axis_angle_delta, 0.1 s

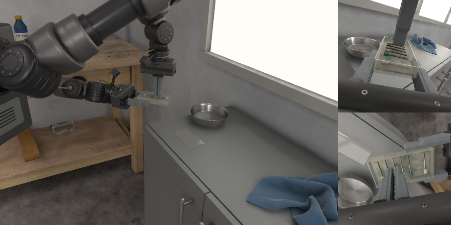R 448 -428 138, 0 0 -100, -4 100 0, 3. L 449 -391 105, 2 -100 0, -100 -2 0, 57. Camera -390 -706 503, 86 24 -45, 29 -96 3

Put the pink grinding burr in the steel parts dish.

right position: 0.0 0.0 -0.6; rotation: 0.26 0.03 0.97 0.1; gripper: 0.7
left position: 0.0 0.0 0.0; rotation: -0.83 -0.21 0.51 0.1; gripper: 4.8
